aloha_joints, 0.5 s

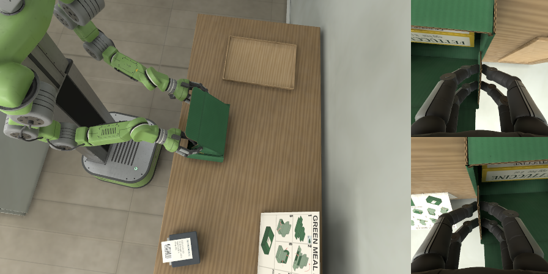R joints -15 -39 51 95 2 -54 -60, 558 -109 943, 88 7 -48, -7 100 3, 0, tips 18 -7 146, 18 5 145, -18 7 146, -18 -5 146. L joints -23 -46 59 90 -19 -60 -32, 534 124 939, 87 11 -48, -14 99 -3, 0, tips 18 7 145, 18 -5 145, -18 -7 146, -18 5 146. Torso joints 713. Base. Camera 655 -463 2089, -6 33 -94, 97 22 1
[-0.407, -0.800, 1.025, 1.571, -0.334, -1.039, -0.566, 0.00, 0.018, 0.007, 0.145, 0.018, -0.005, 0.145, -0.018, -0.007, 0.146, -0.018, 0.005, 0.146, -0.263, -0.676, 0.885, 1.649, 0.029, -0.938, -1.053, 0.00, 0.018, -0.007, 0.146, 0.018, 0.005, 0.145, -0.018, 0.007, 0.146, -0.018, -0.005, 0.146, 0.713, 0.000, 0.000, 0.000]

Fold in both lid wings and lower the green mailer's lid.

[-0.462, -0.776, 0.802, 1.602, -0.768, -0.779, -0.309, 0.00, 0.018, -0.002, 0.141, 0.018, 0.007, 0.139, -0.018, 0.007, 0.139, -0.018, -0.007, 0.139, -0.273, -0.688, 0.683, 1.669, -0.286, -0.500, -0.999, 0.00, 0.018, 0.024, 0.124, 0.018, -0.036, 0.112, -0.018, -0.036, 0.111, -0.018, 0.039, 0.110, 0.713, 0.000, 0.000, 0.000]
